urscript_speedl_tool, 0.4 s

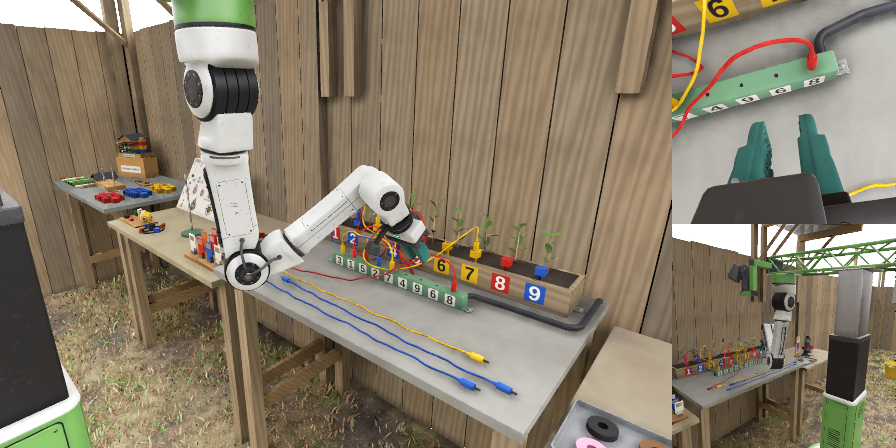R 198 380 927, 46 79 40, 65 0 -76, 24. Base. Camera 538, 0 30 95, 100 2 0

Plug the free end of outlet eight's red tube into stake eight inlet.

speedl(in_tool([-0.076, -0.338, -0.053, 0.07, -0.08, 0.12]), a=5)
rq_move(135)
set_base([0.000, 0.000, 0.000])
